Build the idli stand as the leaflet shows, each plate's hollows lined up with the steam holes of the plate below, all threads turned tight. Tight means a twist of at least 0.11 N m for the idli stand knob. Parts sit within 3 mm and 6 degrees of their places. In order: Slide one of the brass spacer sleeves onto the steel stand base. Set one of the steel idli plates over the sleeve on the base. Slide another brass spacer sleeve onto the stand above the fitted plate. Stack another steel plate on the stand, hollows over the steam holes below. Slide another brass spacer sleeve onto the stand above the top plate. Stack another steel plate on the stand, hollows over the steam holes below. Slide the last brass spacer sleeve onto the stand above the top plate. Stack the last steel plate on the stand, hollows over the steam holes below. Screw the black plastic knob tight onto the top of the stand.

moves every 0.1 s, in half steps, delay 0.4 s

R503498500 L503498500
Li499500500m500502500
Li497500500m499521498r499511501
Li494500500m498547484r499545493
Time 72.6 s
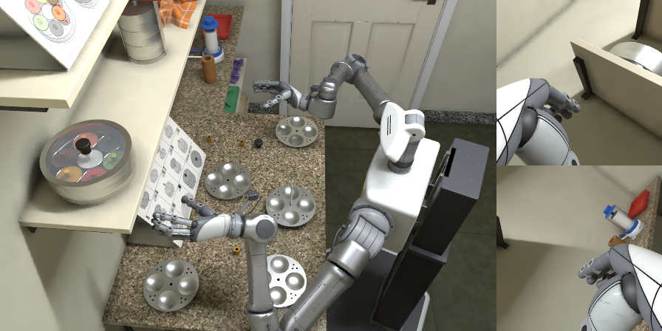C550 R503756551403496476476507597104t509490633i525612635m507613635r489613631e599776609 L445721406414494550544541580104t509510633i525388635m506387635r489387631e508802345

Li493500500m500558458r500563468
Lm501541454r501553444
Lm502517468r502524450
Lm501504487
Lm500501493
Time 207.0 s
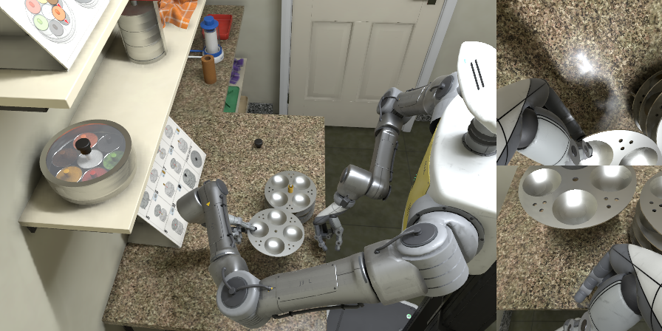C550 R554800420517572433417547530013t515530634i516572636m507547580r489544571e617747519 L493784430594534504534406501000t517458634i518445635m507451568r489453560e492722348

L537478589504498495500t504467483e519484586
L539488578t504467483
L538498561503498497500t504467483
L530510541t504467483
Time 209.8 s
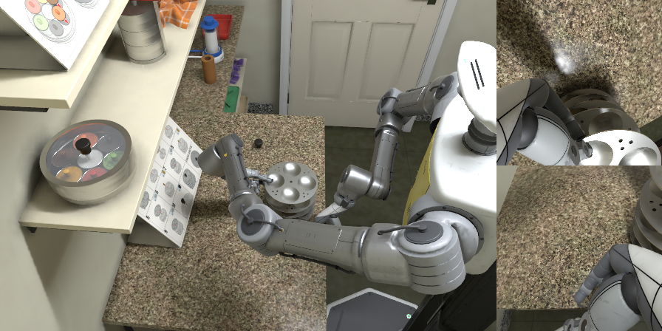C550 R554800420517572433417547530013t515530634i516572636m507547580r489544571e617747519 L507782471596527506527404496000t517458634i518445635m507451568r489453560e503721387

L503502497t504467483
Lt504467483
Lt504467483
Lt504467483
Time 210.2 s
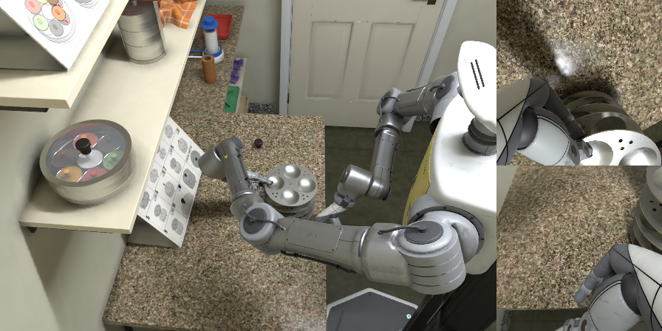C550 R554800420517572433417547530013t515530634i516572636m507547580r489544571e617747519 L507785471596527506527404496000t517458634i518445635m507451568r489453560e504721389

L501502496t504467483
L501510496t504467483
L503512497t504467483
L504506495t504467483
Lt504467483
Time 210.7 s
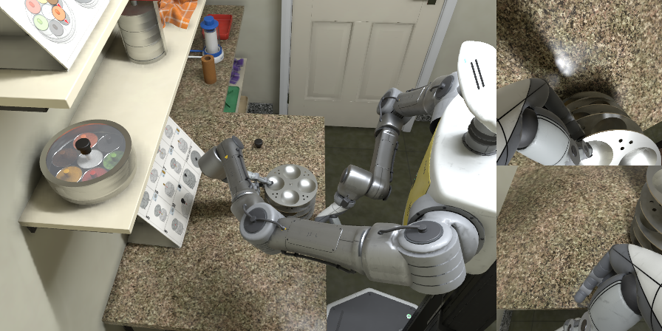C550 R554800420517572433417547530013t515530634i516572636m507547580r489544571e617747519 L507786471596527506527404496000t517458634i518445635m507451568r489453560e504722389

Lt504467483
Lt504467483
Lt502482493i503516493
Lt500500499i500501500
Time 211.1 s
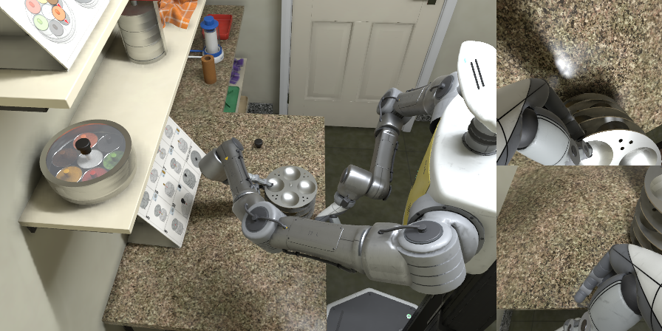C550 R554800420517572433417547530013t515530634i516572636m507547580r489544571e617747519 L507788471596527506527404496000t517458634i518445635m507451568r489453560e506722390

Lt500501500i500499500
hold
Lt500499500i500499500
Lt500500499
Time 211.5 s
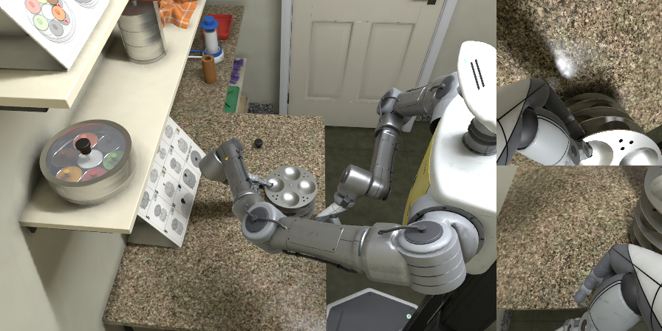C550 R554800420517572433417547530013t515530634i516572636m507547580r489544571e617747519 L507788471596527507527404496000t517458634i519445636m507451568r489453560e505722390

Lt499504499i499495499m500500501
Lt499506500i498492499m500501506r500502505
Li498491499m500501507
Lt500501501m500503506r500501506
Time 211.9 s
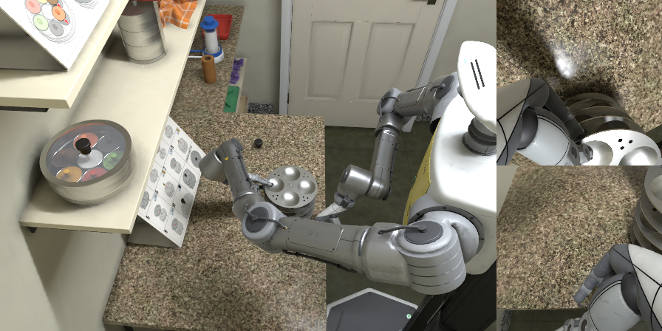C550 R554800420517572433417547530013t515530634i516572636m507547580r489544571e617747519 L507788471596527506527404496000t517460634i518442636m507451568r489453560e506722390

L497496497t500498501i499498501m500502504r500501506
L490494499t500498500i500500501m499501504r500501505
L480490499r500501504
L470488501i500501500r500501502
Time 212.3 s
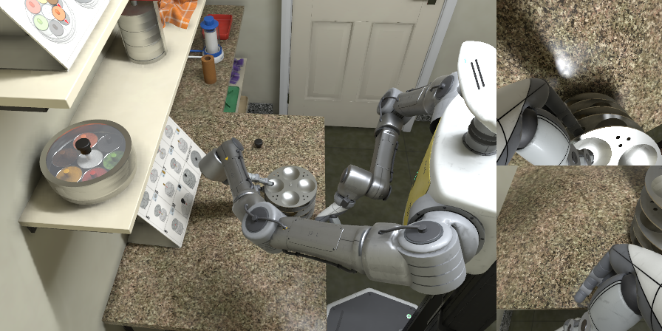C550 R554800420517572433417547530013t515530634i516572636m507547580r489544571e617747519 L507788471596527506527404496005t516465634i517435635m507453574r489455565e506722390

L458486504500498503500m500499502
L466488500e553448602
L487492494500500500500e545462577
hold
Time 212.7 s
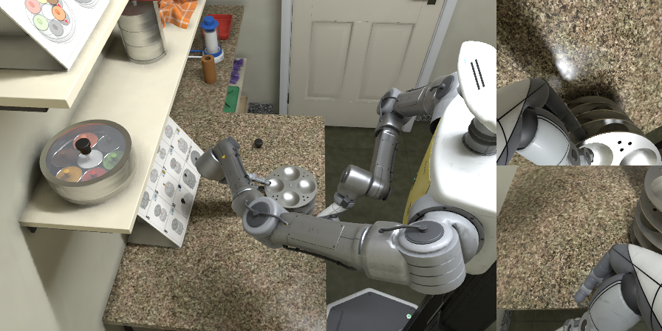C550 R554800420517572433417547530013t515530634i516572636m507547580r489544571e617747519 L504787472596527507527404496003t516464634i517435636m507454578r489456571e506721393

hold
hold
hold
hold
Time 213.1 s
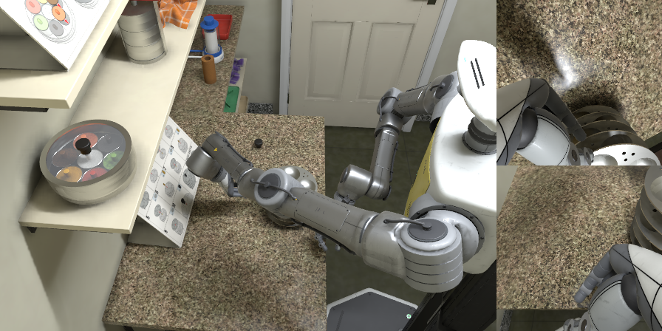C550 R555800420517572433417547530013t515530634i516572636m507547580r489544571e617747519 L498786473596526507527404496003t516464634i517435636m507453580r489457571e514712408

hold
R508502506 L503478497500502503500t500503500i500497500e475512468
R517504514 L497460497500506506500t499507500i499493500e461506456
R529510527 L496454499501512508500t498510500i499490500
